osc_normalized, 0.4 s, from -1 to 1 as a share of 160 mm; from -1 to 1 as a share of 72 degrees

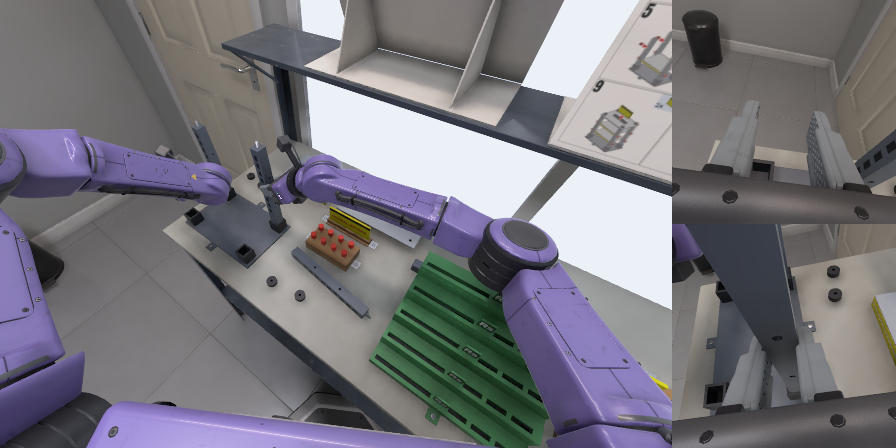R 597 221 183, 41 72 -56, 87 -50 0, 25. L 608 480 174, 46 79 -41, 87 -50 0, 43. Base. Head 6 52. Camera 125 8 650, 62 6 -78, 10 -99 0

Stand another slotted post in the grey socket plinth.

[0.002, -0.001, -0.146, 0.000, 0.000, 0.000, 1.00, 0.000, 0.000, 0.000, 0.000, 0.000, 0.000, 0.09, 0.000, 0.000, 0.000, 0.000, 0.000]
